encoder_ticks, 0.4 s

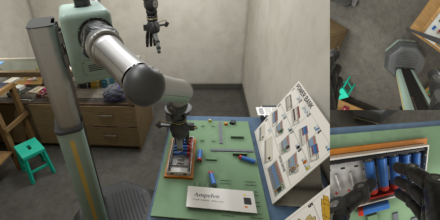R joints 73 85 -110 132 -47 -19 64, 316 -306 56, 12 23 -97, 46 85 26, 24, tips 0 -22 145, 23 20 147, 0 20 147, -23 21 147. L joints -28 133 30 129 -61 25 -113, 415 298 302, 0 0 -100, 0 -100 0, 126, tips 0 76 145, 23 -74 147, 0 -74 147, -23 -74 147. Torso joints 796. Base. Camera 0 -1123 735, 26 83 -50, 94 -34 -7
2880,3019,795,3555,1515,1830,2773,24,0,-22,145,23,20,147,0,20,147,-23,21,147,1733,3559,2391,3521,1355,2328,767,126,0,76,145,23,-74,147,0,-74,147,-23,-74,147,796,0,0,2048

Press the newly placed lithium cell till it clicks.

2864,3002,788,3537,1538,1822,2769,24,0,-22,145,23,20,147,0,20,147,-23,21,147,1731,3561,2391,3518,1356,2329,766,126,0,76,145,23,-74,147,0,-74,147,-23,-74,147,796,0,0,2048
